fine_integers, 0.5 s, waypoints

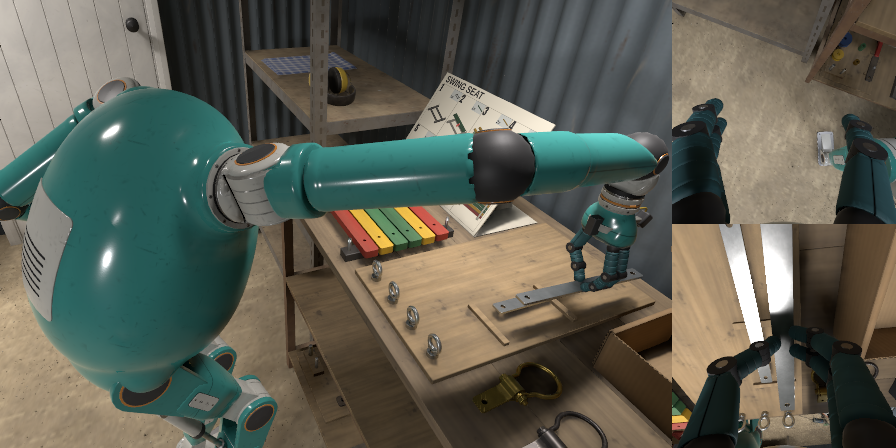R 511 -585 921, -6 -1 -100, -35 -94 3, 8, tips 0 -12 144, 12 13 146, -12 13 146. L 163 372 583, 51 0 -86, 0 -100 0, 126, tips 0 75 145, 12 -74 147, -12 -74 147. Base. Camera -251 -755 1441, 56 62 -55, 75 -66 3
51122,-58486,92117,30676,-5601,-859,798,0,-1187,14423,1151,1322,14601,-1151,1320,14605,16280,37207,58302,30277,-53,8288,12610,0,7513,14545,1151,-7406,14654,-1152,-7406,14654,0,0,0

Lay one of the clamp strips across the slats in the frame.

47109,-39417,92926,30849,-5322,-415,0,0,465,13573,1151,-24,14004,-1151,-74,14006,16276,37215,58293,30274,-52,8290,12610,0,7516,14544,1152,-7410,14652,-1151,-7410,14652,-2,1,0
